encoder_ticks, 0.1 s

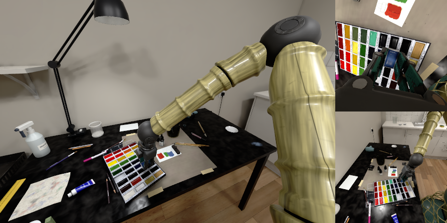R joints 143 26 39 130 -81 -43 -22, 598 -70 74, 29 6 -96, -91 -29 -29, 29. Torso joints 429. Base. Camera 137 -30 561, 86 -29 -42, -32 -95 0
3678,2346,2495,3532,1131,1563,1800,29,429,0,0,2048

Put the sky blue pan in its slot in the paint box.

3649,2277,2546,3493,1169,1550,1809,25,428,0,0,2048
